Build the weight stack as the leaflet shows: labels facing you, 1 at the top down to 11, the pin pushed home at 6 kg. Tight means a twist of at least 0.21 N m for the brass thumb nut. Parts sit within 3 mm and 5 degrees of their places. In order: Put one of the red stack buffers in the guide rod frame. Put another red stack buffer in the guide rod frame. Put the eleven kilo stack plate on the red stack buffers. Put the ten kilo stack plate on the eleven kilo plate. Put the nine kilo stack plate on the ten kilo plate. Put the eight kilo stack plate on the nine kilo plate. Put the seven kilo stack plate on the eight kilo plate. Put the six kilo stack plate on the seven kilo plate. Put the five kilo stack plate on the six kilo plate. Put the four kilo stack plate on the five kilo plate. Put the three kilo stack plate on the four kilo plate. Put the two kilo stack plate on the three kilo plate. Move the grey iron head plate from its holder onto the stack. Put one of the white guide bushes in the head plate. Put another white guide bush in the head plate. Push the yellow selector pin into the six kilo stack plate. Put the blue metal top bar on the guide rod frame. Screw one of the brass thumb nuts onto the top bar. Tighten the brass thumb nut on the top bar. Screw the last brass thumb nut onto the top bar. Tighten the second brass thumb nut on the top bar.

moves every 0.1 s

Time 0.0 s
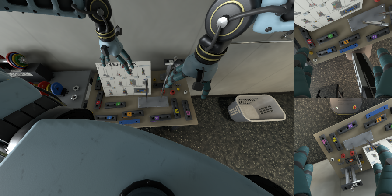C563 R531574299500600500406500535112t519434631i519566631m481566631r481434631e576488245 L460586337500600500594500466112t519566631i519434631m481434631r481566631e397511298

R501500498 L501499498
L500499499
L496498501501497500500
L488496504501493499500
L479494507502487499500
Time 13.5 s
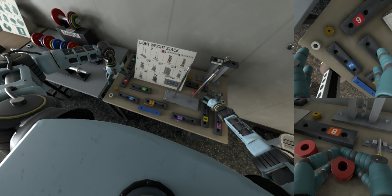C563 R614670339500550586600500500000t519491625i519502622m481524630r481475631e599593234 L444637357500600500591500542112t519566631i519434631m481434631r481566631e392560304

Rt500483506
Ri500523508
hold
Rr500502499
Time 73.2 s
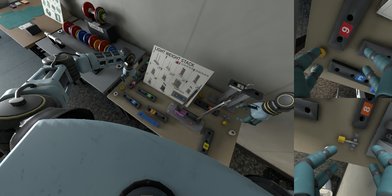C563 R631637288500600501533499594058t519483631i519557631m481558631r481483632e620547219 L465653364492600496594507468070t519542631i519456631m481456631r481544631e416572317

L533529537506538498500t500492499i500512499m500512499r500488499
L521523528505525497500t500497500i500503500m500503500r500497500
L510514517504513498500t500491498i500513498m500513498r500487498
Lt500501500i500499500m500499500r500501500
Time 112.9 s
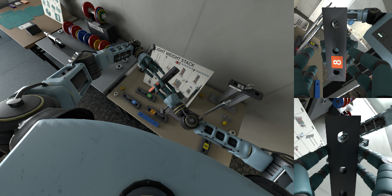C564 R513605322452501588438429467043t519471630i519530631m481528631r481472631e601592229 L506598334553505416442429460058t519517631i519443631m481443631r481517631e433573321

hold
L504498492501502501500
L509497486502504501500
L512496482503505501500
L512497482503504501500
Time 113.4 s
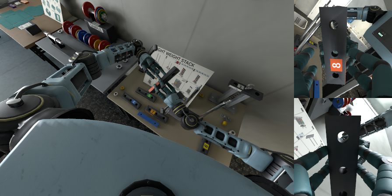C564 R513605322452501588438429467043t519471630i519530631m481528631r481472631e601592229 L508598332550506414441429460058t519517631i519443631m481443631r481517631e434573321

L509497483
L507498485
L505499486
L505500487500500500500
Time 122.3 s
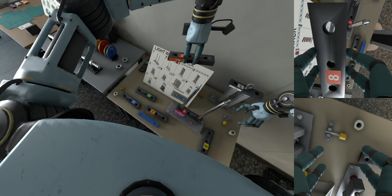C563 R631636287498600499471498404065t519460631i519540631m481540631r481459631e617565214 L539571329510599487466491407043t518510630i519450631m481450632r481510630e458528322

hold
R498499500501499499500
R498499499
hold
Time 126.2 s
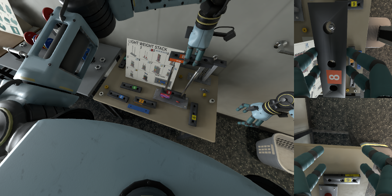C563 R631636287500600500472500404065t519460631i519540631m481540631r481459631e617564213 L540574330505600498466500406043t519510630i519451631m481451631r481510631e461527320

L502512498513500504500t499475486i500551487m500551487r500461469
L500512499
L498511499504500501500
L498507499t500472481i500554486m500554486r500460467
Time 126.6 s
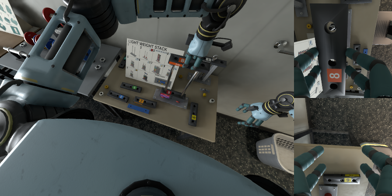C563 R631636287500600500472500404065t519460631i519540631m481540631r481459631e617564213 L541579330502600507466507406043t518511630i519451631m481451631r481510631e463527320

hold
hold
hold
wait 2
L497499501500500501500
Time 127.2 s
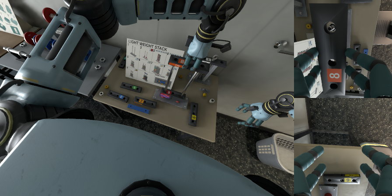C563 R631636287500600500472500404065t519460631i519540631m481540631r481459631e617564213 L541580330502600507466507406043t518510630i519451631m481451631r481510631e463527320

L497502504498500501500
L497506503
L498509502499500501500
L498510500
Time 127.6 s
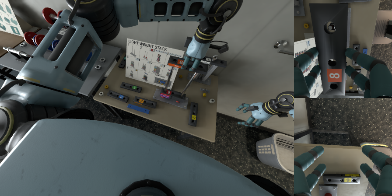C563 R631636287500600500472500404065t519460631i519540631m481540631r481459631e617564213 L541583332500600504466504406043t518510630i519451631m481451631r481510631e464529320

L498510499
L498509498
L498507498
hold
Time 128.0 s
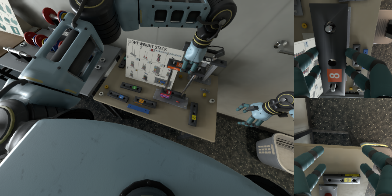C563 R631636287500600500472500404065t519460631i519540631m481540631r481459631e617564213 L541587332500600504466504406043t518510630i519451631m481451631r481510631e464531321

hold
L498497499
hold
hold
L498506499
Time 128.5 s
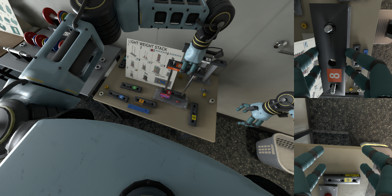C563 R631636287500600500472500404065t519460631i519540631m481540631r481459631e617564213 L541588332500600504466504406043t518510630i519451631m481451631r481510631e464531321

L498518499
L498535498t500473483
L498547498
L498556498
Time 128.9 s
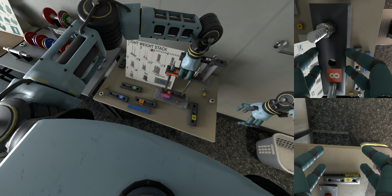C563 R631636287500600500472500404065t519460631i519540631m481540631r481459631e617564213 L541601332500600504466504406043t518510630i519451631m481451631r481510631e465536321

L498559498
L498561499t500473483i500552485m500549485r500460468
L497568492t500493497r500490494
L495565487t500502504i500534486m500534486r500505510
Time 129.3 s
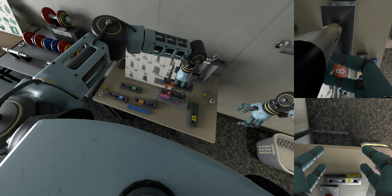C564 R630637286500600500473499404065t519460631i519540631m481540631r481459631e616564211 L541622331500600505466504406000t518485615i519480630m481475631r481477608e465545320

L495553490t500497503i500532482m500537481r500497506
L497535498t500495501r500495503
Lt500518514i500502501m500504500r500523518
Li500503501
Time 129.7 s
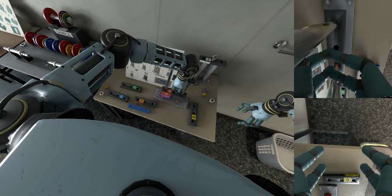C563 R631636288500600500472500404065t519460631i519540631m481540631r481459631e617565214 L541634332500600505466504406000t518491623i519481630m481479631r481489622e469554321

hold
Li500504500m500504500
Lt500506501i500506500m500508500r500509502
L498492498t500520500i500494500m500495500r500522501
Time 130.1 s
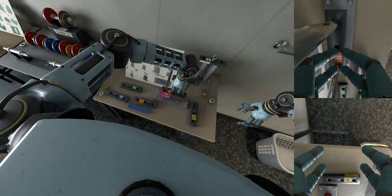C563 R631636288500600500472500404065t519460631i519540631m481540631r481459631e617565214 L541633332500600505466505406004t518506631i519485631m481484631r481505631e469553321

L498484498t500528501i500480501m500481501r500532501
L498473495t500527500i500479500r500528500
L497464491m500485500
L494459481
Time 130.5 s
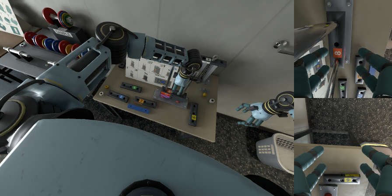C563 R631636287500600500472500404065t519460631i519540631m481540631r481459631e617565214 L540625330500600505466505406053t518535631i519466631m481466631r481534631e467549322

L491459471499499500500
L483465463498499500500
L473473460498499499500
L461485463498499499500
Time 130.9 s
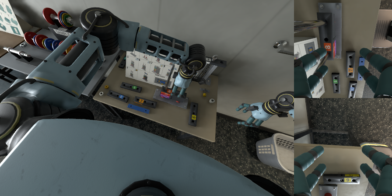C563 R631636288500600500472500404065t519460631i519540631m481540631r481459631e617565214 L535614319501600504466505406056t518536631i519464631m481464631r481536631e461542324

L449496468
L440506477
L435513485499499500500
L433518493
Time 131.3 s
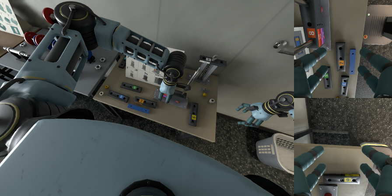C563 R631636288500600500472500404065t519460631i519540631m481540631r481459631e617565214 L516615312502600504467505406056t518536631i519464631m481464631r481536631e446540327

L434522499
L435525504e441505495
L436527508500499501500
L444524509
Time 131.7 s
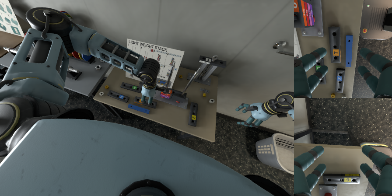C563 R631637288500600500473500404065t519460631i519540631m481540631r481459631e617565214 L496624314503600504468505405056t518536631i519464631m481464631r481536631e426543326

L455521508
L471514505
L484507502
hold
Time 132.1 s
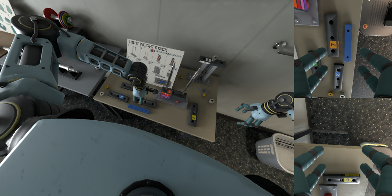C563 R631637288500600500472500404065t519460631i519540631m481540631r481459631e617565214 L487629316502600504468504405056t518536631i519464631m481464631r481536631e415545322

hold
hold
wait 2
L499500500
L500500501
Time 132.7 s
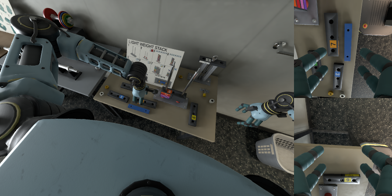C563 R631637288500600500472500404065t519460631i519540631m481540631r481459631e617565214 L486629316502600504468504405056t518536631i519464631m481464631r481536631e415545322

hold
hold
hold
hold
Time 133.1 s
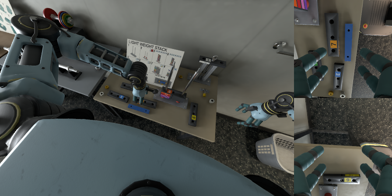C563 R631637288500600500472500404065t519460631i519540631m481540631r481459631e617565214 L486629316502600504468504405056t518536631i519464631m481464631r481536631e415545322

B501495500
B503484500
B506470500
B508458500
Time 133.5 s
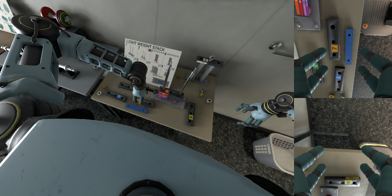C563 R632636287500600500472500404065t519460631i519540631m481540631r481459631e618565214 L488629316502600504468504405056t518536631i519464631m481464631r481536631e416545322

B510449500
B511445500
B511446501
B510452501
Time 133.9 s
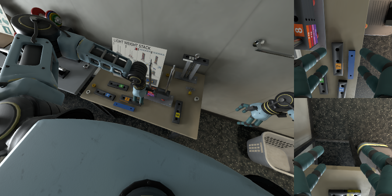C563 R631637288499600500472500404065t519460631i519540631m481540631r481459631e613565215 L486629316501600504468504405056t518536631i519464631m481464631r481536631e411545323

B508462500
B505475500
hold
hold
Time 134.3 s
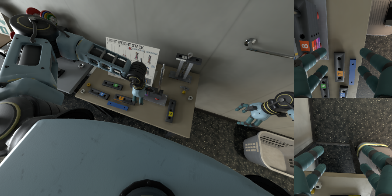C563 R630637288499600500472500404065t519460631i519540631m481540631r481459631e615565214 L485629316501600504468504405056t518536631i519464631m481464631r481536631e413545322

hold
hold
hold
R503502499
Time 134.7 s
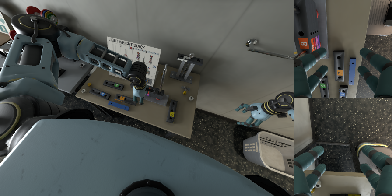C563 R631637288500600500473500404065t519460631i519540631m481540631r481459631e618565214 L487629316502600504468504405056t518536631i519464631m481464631r481536631e415545322

hold
hold
hold
hold
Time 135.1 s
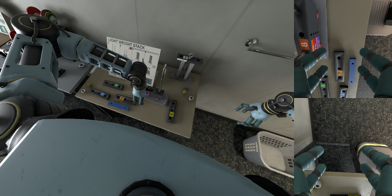C563 R631637288500600500472500404065t519460631i519540631m481540631r481459631e617565214 L487629316502600504468504405056t518536631i519464631m481464631r481536631e415545322

hold
hold
L491504501
L481510504
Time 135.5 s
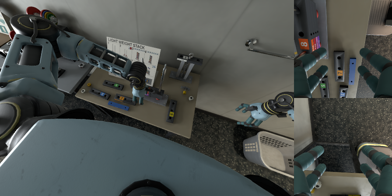C563 R631637288500600500472500404065t519460631i519540631m481540631r481459631e617565214 L485629316502600504468504405056t518536631i519464631m481464631r481536631e414545322

L467518509
L457525512501500500500
L451531515
L449535516502500500500e462517474
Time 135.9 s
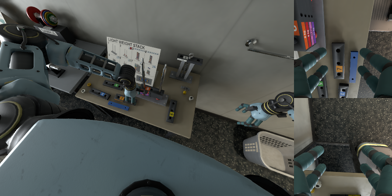C563 R631637288500600500472500404065t519460631i519540631m481540631r481459631e617565214 L472638321502600504468505405056t518536631i519464631m481464631r481536631e404548317

L450538517e466518474
L452540517e471519475
L456544516502499500500
L462546514
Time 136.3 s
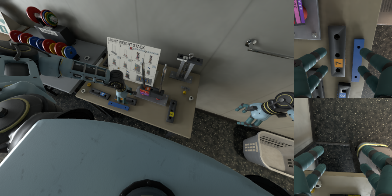C563 R631637288500600500472500404065t519460631i519540631m481540631r481459631e618565214 L457652327502600506469506405056t518536631i519464631m481464631r481536631e394554309

L473542510
L484534506
L492521502
L497510500
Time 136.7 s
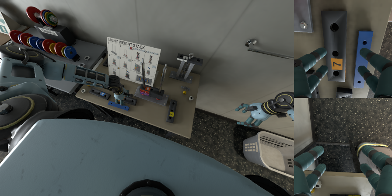C563 R631637288500600500472500404065t519460631i519540631m481540631r481459631e617565214 L452663329502600506469507405056t518536631i519464631m481464631r481536631e395558308

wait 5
L500500499
hold
L500500499
hold
hold
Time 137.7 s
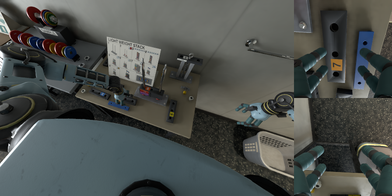C563 R631637288500600500472500404065t519460631i519540631m481540631r481459631e617565214 L452663329502600507469507405056t518536631i519464631m481464631r481536631e395558309

Lt500482500i500486500m500486500r500487500
Lt500481500r500488501
Li500487500m500487500r500488501
Li500490500m500490500r500488500
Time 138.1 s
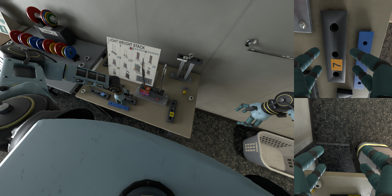C563 R631637288500600500472500404065t519460631i519540631m481540631r481459631e617565214 L452663329502600507469507405051t518518631i519451631m481451631r481525632e395558309

Li500492500m500492500
Lt500499500i500493500m500493500
Li500495500
hold
hold
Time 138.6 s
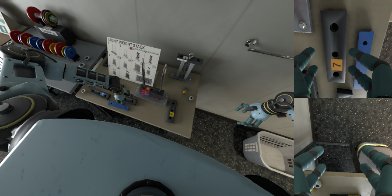C563 R631637288500600500472500404065t519460631i519540631m481540631r481459631e617565214 L452663329502600507469507405057t518517631i519443631m481444631r481517631e395558309

L499507500
L499515500
L499521500
L499521500
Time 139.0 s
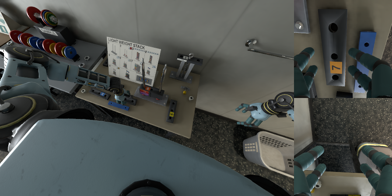C563 R631637288500600500472500404065t519460631i519540631m481540631r481459631e617565214 L452667329502600506469507405058t518517631i519443631m481443631r481517631e397560310

L499520500
L499517499
L499512499
hold
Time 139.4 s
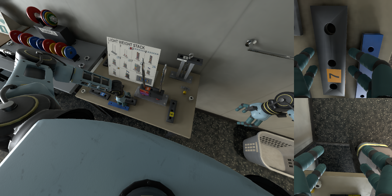C563 R631637288500600500472500404065t519460631i519540631m481540631r481459631e617565214 L451673329502600507469507405058t518517631i519443631m481443631r481517631e399563311

hold
hold
hold
Lt500495500i500504500m500504500r500494500
hold
